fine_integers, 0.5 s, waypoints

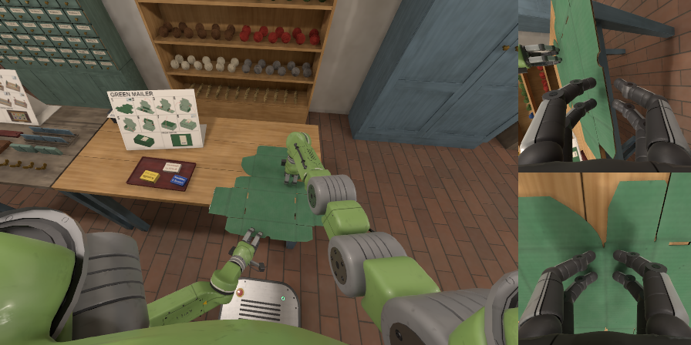R 629 -80 18, 0 0 -100, -100 -1 0, 24, tips 18 -20 146, 18 20 146, -18 20 147, -18 -19 146. L 328 53 7, 77 -28 -57, -54 20 -82, 24, tips 18 20 146, 18 -20 147, -18 -20 147, -18 20 147. Base. Camera 106 11 810, 56 7 -83, 12 -99 0
62883,-7953,1769,22286,-22138,-60,2426,1844,-2004,14649,1842,2022,14648,-1842,2006,14663,-1842,-1939,14645,32802,5301,675,-13767,19623,-10214,2443,1829,2036,14643,1842,-2007,14659,-1842,-1994,14679,-1842,1980,14674,0,0,0

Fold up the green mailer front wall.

62686,-8145,1136,22275,-22196,-42,2432,1842,-2016,14657,1842,2002,14654,-1842,2000,14678,-1842,-1999,14677,34952,5242,548,-13776,19631,-10213,1054,1828,1255,14644,1842,-1271,14663,-1842,-1125,14684,-1842,1245,14678,2,10,-2
